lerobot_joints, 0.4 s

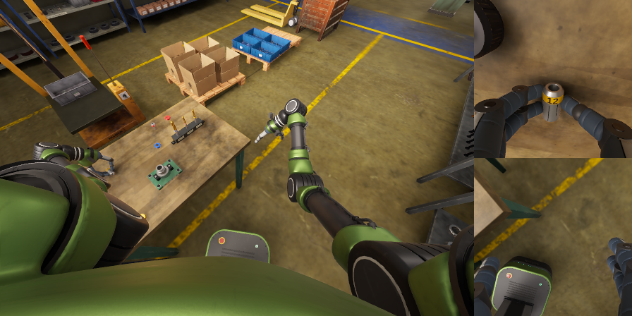R joints -5 34 71 42 -107 82, 663 -93 71, 12 5 -99, 38 -92 0, 126, tips 0 -75 146, 12 74 147, -12 74 147. L joints 67 48 36 40 -99 92, 372 736 20, -10 -20 -97, 89 -46 0, 17, tips 0 17 144, 12 -18 147, -12 -18 146. Torso joints 630. Camera 101 12 779, 50 7 -86, 14 -99 0
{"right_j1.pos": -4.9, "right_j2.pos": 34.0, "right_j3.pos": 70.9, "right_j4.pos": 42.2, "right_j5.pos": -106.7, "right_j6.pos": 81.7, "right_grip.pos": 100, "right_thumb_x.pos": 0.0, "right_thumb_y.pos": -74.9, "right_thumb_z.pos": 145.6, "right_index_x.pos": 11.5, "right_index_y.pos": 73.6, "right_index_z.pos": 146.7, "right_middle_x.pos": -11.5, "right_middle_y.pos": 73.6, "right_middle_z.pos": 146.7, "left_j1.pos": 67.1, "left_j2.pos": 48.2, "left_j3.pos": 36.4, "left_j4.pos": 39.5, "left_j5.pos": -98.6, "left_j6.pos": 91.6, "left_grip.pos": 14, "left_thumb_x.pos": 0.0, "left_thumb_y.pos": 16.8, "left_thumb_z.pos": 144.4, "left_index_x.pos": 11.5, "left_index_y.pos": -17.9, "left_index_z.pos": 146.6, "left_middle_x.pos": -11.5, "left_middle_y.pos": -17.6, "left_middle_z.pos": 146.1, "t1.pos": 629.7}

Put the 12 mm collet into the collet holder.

{"right_j1.pos": -4.8, "right_j2.pos": 34.0, "right_j3.pos": 71.0, "right_j4.pos": 42.2, "right_j5.pos": -106.7, "right_j6.pos": 81.7, "right_grip.pos": 100, "right_thumb_x.pos": 0.0, "right_thumb_y.pos": -74.8, "right_thumb_z.pos": 145.6, "right_index_x.pos": 11.5, "right_index_y.pos": 73.6, "right_index_z.pos": 146.8, "right_middle_x.pos": -11.5, "right_middle_y.pos": 73.6, "right_middle_z.pos": 146.8, "left_j1.pos": 67.1, "left_j2.pos": 45.2, "left_j3.pos": 44.1, "left_j4.pos": 40.0, "left_j5.pos": -100.5, "left_j6.pos": 93.1, "left_grip.pos": 2, "left_thumb_x.pos": 0.0, "left_thumb_y.pos": -2.3, "left_thumb_z.pos": 136.4, "left_index_x.pos": 11.5, "left_index_y.pos": -0.2, "left_index_z.pos": 139.9, "left_middle_x.pos": -11.5, "left_middle_y.pos": -1.7, "left_middle_z.pos": 140.1, "t1.pos": 629.7}
